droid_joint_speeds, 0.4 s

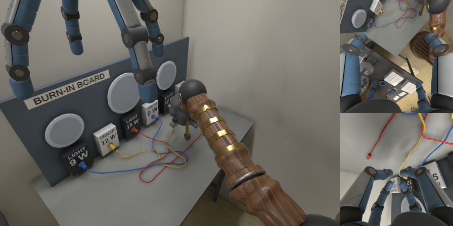R joints -73 70 82 99 -84 -65 -24, 767 -92 114, 45 -41 -79, 89 14 44, 34, tips 0 -27 179, 27 0 178, 0 27 179, -26 0 179. L joints 56 117 -67 94 -60 108 -41, 619 280 501, 0 0 -100, 0 -100 0, 195, tips 0 110 179, 110 0 179, 0 -110 179, -110 0 179. Torso joints 247. Camera 347 397 616, 57 -55 -60, -68 -73 2

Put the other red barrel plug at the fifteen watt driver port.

[0.16, 0.04, 0.03, -0.13, -0.34, -0.23, 0.67, 0.83, 0.000, 0.000, 0.000, 0.000, 0.000, 0.000, 0.000, 0.000, 0.000, 0.000, 0.000, 0.000, 0.00, 0.00, 0.00, 0.00, 0.00, 0.00, 0.00, 0.00, 0.000, 0.000, 0.000, 0.000, 0.000, 0.000, 0.000, 0.000, 0.000, 0.000, 0.000, 0.000, 0.001]
